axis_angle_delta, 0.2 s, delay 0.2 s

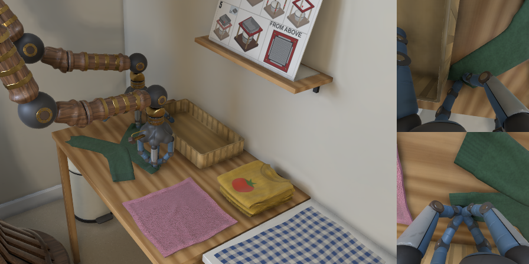R 630 -207 18, 0 0 -100, 50 86 0, 3, tips 0 -12 173, 7 -1 169, 0 10 171, -9 0 171. L 688 93 19, 0 0 -100, -45 -89 0, 8, tips 0 13 179, 146 0 158, 0 -15 179, -146 0 157. Base. Camera 44 -1465 998, 45 73 -52, 87 -50 5

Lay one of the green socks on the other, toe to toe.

right position: 0.0 0.1 0.0; gripper: 0.0; thumb: 0.0 1.9 -1.3; index: -2.3 0.1 -1.7; middle: 0.0 -2.6 -1.9; ring: 2.5 0.0 -2.0
left position: -0.2 -0.2 -0.2; rotation: 0.67 0.74 -0.01 0.1; gripper: 0.0; thumb: 0.0 -0.7 0.0; index: 0.0 0.0 -0.1; middle: 0.0 0.8 -0.1; ring: 0.0 0.0 0.0
